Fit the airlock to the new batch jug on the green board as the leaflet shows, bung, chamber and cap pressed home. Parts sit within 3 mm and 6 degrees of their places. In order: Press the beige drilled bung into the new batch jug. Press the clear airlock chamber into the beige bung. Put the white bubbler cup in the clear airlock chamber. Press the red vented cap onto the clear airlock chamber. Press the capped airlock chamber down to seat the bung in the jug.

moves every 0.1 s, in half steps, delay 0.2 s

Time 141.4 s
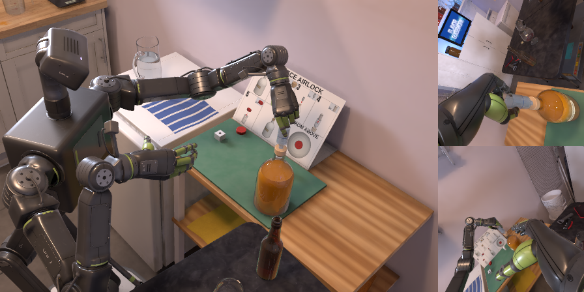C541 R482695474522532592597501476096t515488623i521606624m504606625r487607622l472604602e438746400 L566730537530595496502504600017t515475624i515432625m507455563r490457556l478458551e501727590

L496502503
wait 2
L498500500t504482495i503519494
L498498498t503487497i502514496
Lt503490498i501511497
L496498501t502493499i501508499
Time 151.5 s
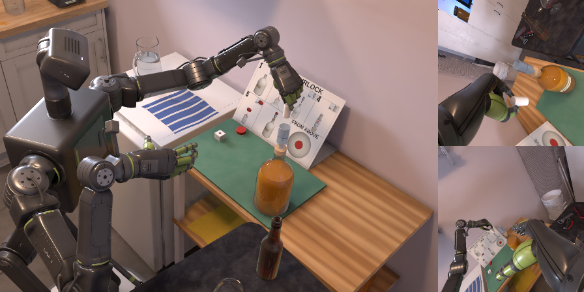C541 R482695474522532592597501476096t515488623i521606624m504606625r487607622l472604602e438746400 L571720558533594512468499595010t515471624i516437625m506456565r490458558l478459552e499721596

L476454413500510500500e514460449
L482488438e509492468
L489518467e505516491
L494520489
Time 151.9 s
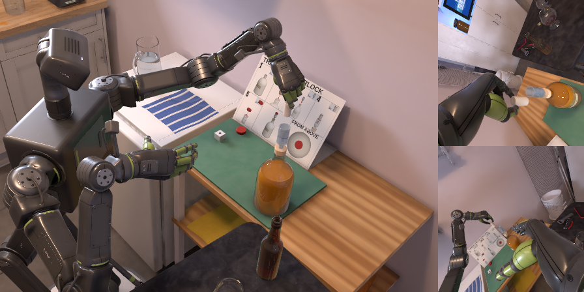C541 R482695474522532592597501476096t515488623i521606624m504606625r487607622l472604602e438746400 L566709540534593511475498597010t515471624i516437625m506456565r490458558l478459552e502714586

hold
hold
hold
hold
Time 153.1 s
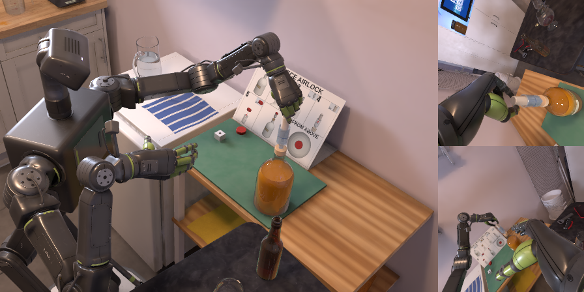C541 R482695474522532592597501476096t515488623i521606624m504606625r487607622l472604602e438746400 L566720537534593511475498597010t516471624i516437625m506456565r489458558l478459552e501722590

L498514500t500493499i501507498
hold
L496498501
hold
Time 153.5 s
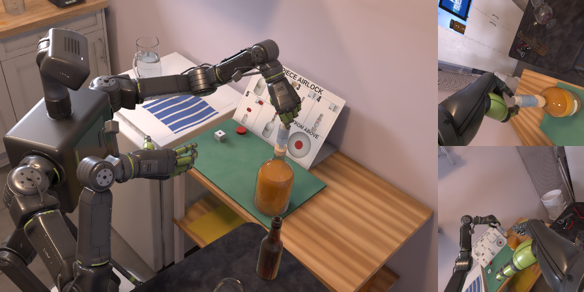C541 R482695474522532592597501476096t515488623i521606624m504606625r487607622l472604602e438746400 L566724537534593511475498597010t516471624i516437625m506456565r489458558l478459552e501725591

hold
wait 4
Lt499494498
hold
hold
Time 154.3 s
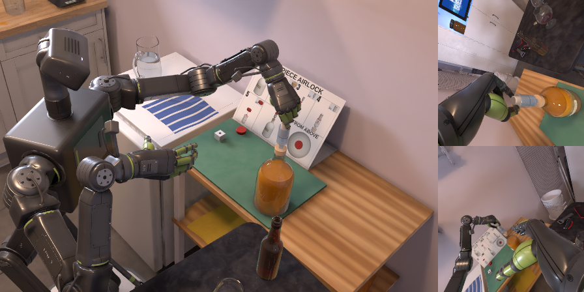C541 R482695474522532592597501476096t515488623i521606624m504606625r487607622l472604602e438746400 L566724537534593511475498597010t516471624i516437625m506456565r489458558l478459552e501725591

L498500502t500497499i500504499
Lt501500500i500499500
Lt501502500i500498500
Lt501504500i500496500
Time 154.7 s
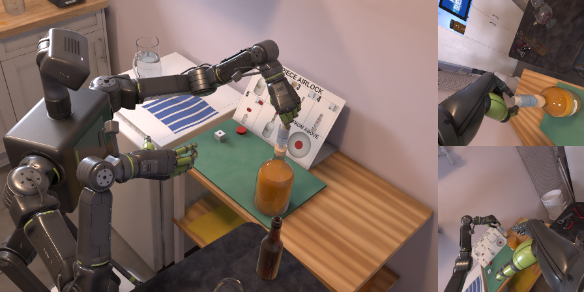C541 R482695474522532592597501476096t515488623i521606624m504606625r487607622l472604602e438746400 L566724537534593511475498597011t515472624i515436625m506456565r489458558l478459552e501725591

Lt500508500i500492500m500500502r500500502l500500502
L496496499t500506500m500499504
Lm500499504r501503504l501503503
Lt500501500m500500506r501502504l501502504
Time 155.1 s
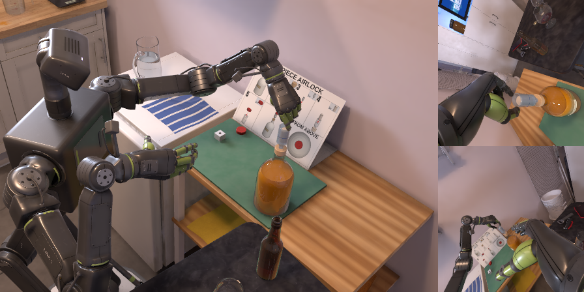C541 R482695474522532592597501476096t515488623i521606624m504606625r487607622l472604602e438746400 L566725538534594511475498597021t516478624i515429625m506455567r490458559l478459554e501725591

Lt499500500r500500504
Lm500500502r500499503
Lm500500502r500500502l500500502
Lr500500502
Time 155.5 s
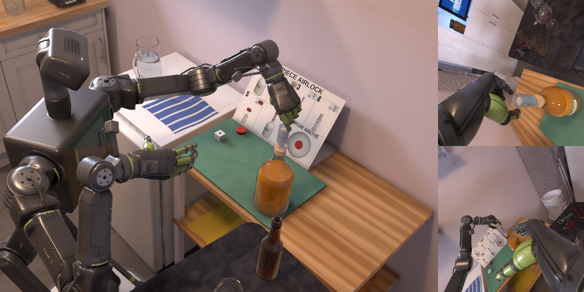C541 R482695474522532592597501476096t515488623i521606624m504606625r487607622l472604602e438746400 L566724537534593511475498597023t515479624i515427625m506456572r490459563l479461557e501725591

Ll500500502
L497494505t500512500i499488500m500501501r500501501
L494488513t500516500i499484500m500501501r500501501
L492486524i500486500
L489490532
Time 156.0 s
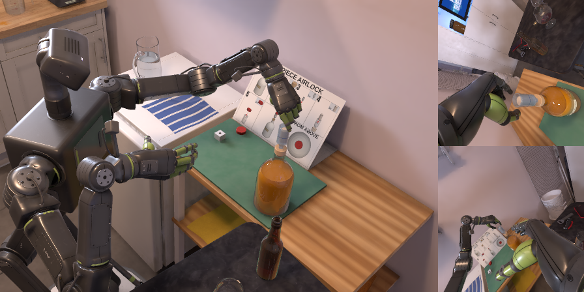C541 R482695474522532592597501476096t515488623i521606624m504606625r487607622l472604602e438746400 L566724538534593511475498597030t515484624i515422626m506456574r490460566l478461560e501725591

L490498538
L492504538
L492508528
L494514513
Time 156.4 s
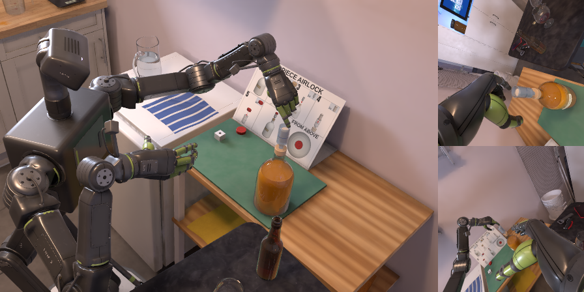C541 R482695474522532592597501476096t515488623i521606624m504606625r487607622l472604602e438746400 L564723545534593511475498597046t515495624i515412626m506457574r490460566l478461560e499725595

L496518503
L498518498
L496510499
L496504501
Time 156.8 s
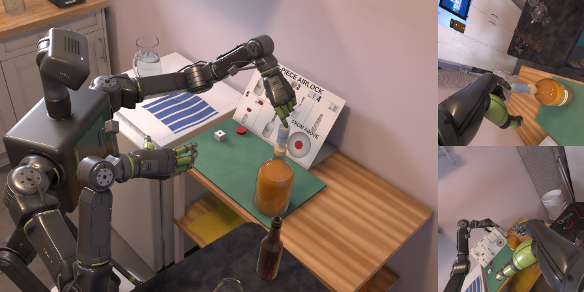C541 R482695474522532592597501476096t515488623i521606624m504606625r487607622l472604602e438746400 L564727548534593511475498597046t515495624i515412626m506457574r490460566l478461560e497728599

hold
L496502499
Li500501500
L496502499i501501500
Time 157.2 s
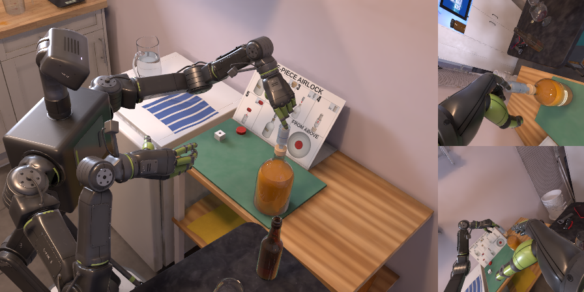C541 R482695474522532592597501476096t515488623i521606624m504606625r487607622l472604602e438746400 L564727548534593510475499597046t515495624i514411625m506457574r490460566l478461560e497729599

L496502499502500502500
L493500497
Li502502500
L493502497
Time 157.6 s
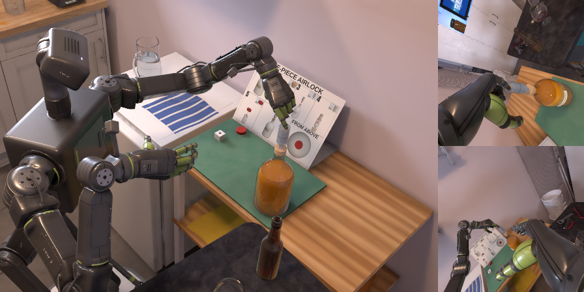C541 R482695474522532592597501476096t515488623i521606624m504606625r487607622l472604602e438746400 L563727548534594510474499597046t515495624i514411625m506457574r490460566l478461560e497729599

hold
L494502499
hold
L494502499
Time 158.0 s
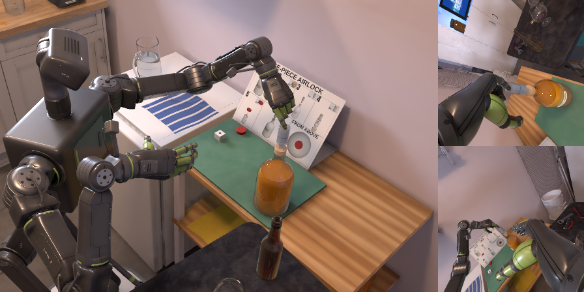C541 R482695474522532592597501476096t515488623i521606624m504606625r487607622l472604602e438746400 L563727547534593510474499597046t515495624i515412625m506457574r490460566l478461560e497729599

Li502501501
L494502499
hold
L496504499
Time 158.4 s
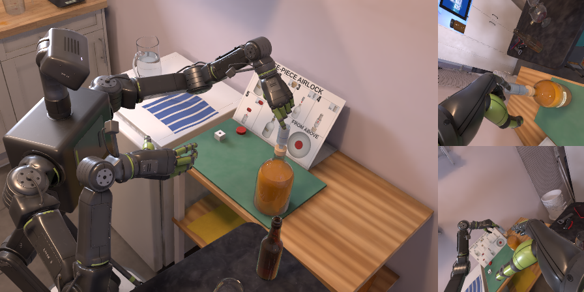C541 R482695474522532592597501476096t515488623i521606624m504606625r487607622l472604602e438746400 L562727547534594510474499597046t515495624i515412625m506457574r490460566l478461560e497729599

L496500499
L498496500i501501500
L500488500
L500478500
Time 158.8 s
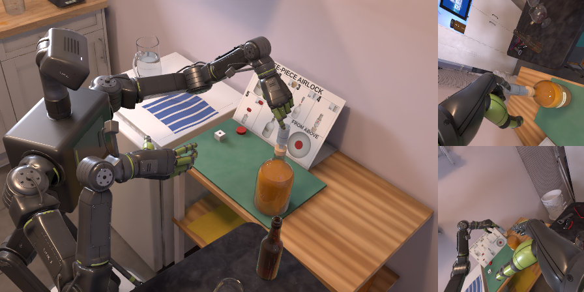C541 R482695474522532592597501476096t515488623i521606624m504606625r487607622l472604602e438746400 L562727547534594510475498597046t515495624i516412626m506457574r490460566l478461560e497729599

L498472500i499499500
L496472501
L496478501
hold
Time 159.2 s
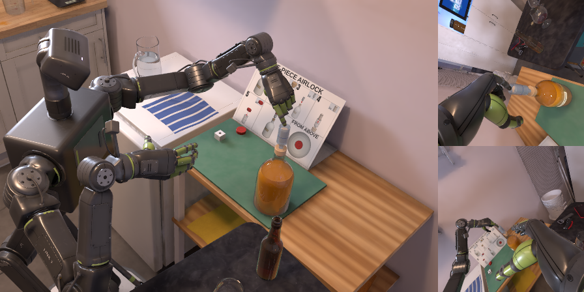C541 R482695474522532592597501476096t515488623i521606624m504606625r487607622l472604602e438746400 L562723547533594511475498597046t515495624i516412626m506457574r490460566l478461560e498726598

hold
L496498499
hold
hold
hold
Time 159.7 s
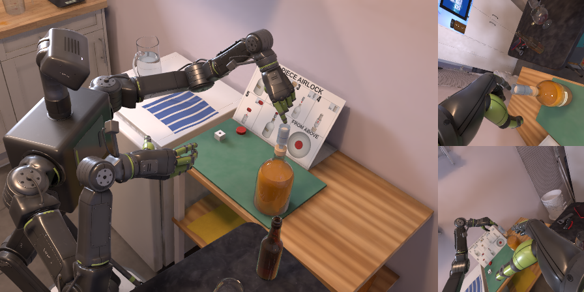C541 R482695474522532592597501476096t515488623i521606624m504606625r487607622l472604602e438746400 L562721547533594511475498597046t515495624i515412626m506457574r490460566l478461560e498725597

L498478500
L497462505
L490470530500498500500
L485494559500494500500
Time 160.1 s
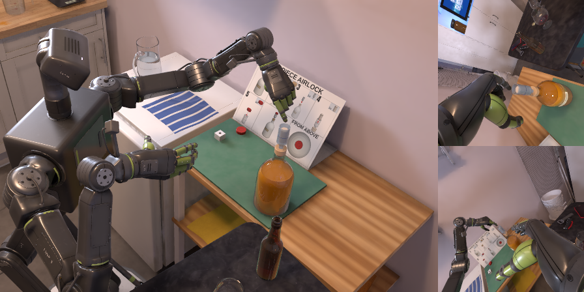C541 R482695474522532592597501476096t515488623i521606624m504606625r487607622l472604602e438746400 L562717548533594511474498597046t515495624i515412626m506457574r490460566l478461560e499722596

L480522580500490500500
L479546586500488500500
L479558586498488500500
L481562584498488500500e439536576
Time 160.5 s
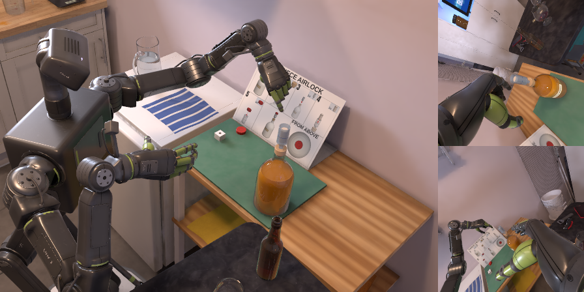C541 R482695474522532592597501476096t515488623i521606624m504606625r487607622l472604602e438746400 L559721563533594513468498595046t515495624i515412626m506457574r490460566l478461560e493727607

L480562580500488500500
L480562578500488500500
L480564578500488500500
L482566578500488500500
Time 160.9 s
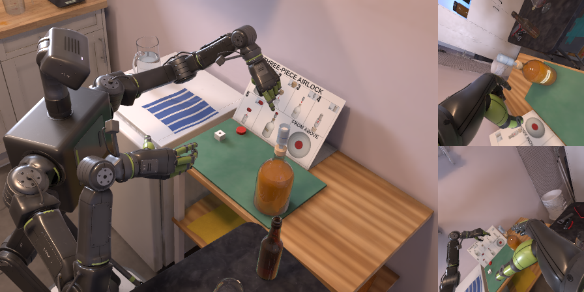C541 R482695474522532592597501476096t515488623i521606624m504606625r487607622l472604602e438746400 L555736581532594515460499592046t515495624i515412626m506457574r490460566l478461560e479733623

L482566578500488500500
L481566576500488500500
L481568574498488500500
L483568573498488500500
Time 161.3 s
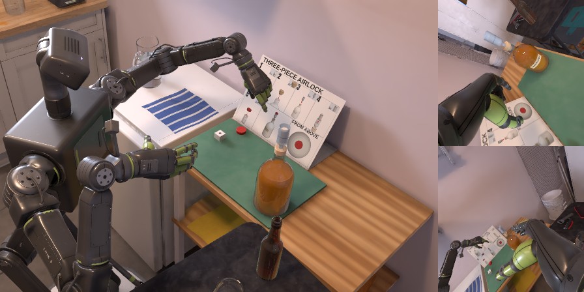C541 R482695474522532592597501476096t515488623i521606624m504606625r487607622l472604602e438746400 L551751598530594518452499588046t515495624i515412626m506457574r490460566l478461560e462729635

L483570573500488500500
L483570571500486500500
L483572571500486500500
L483574571500488500500
